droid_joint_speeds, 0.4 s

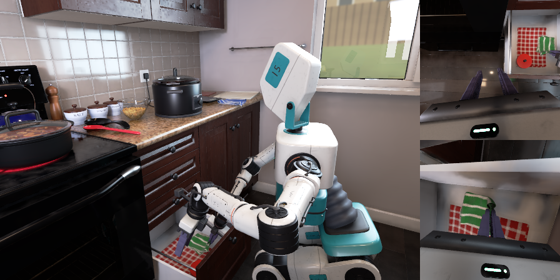R joints 49 11 -104 65 29 -67 11, 478 -130 234, 36 -27 -89, -87 25 -43, 4. L joints 107 80 -114 125 75 -66 -140, 443 341 580, 37 -5 -93, -13 -99 0, 45. Torso joints 19. Base. Camera 116 1051 1226, 27 -91 -31, -96 -27 -3

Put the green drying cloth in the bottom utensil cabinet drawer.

[-0.01, -0.01, 0.00, -0.02, 0.02, 0.00, -0.02, 0.66, 0.00, 0.00, 0.00, 0.00, 0.00, 0.00, 0.00, 0.65, 0.000, 0.000, 0.000, 0.000]
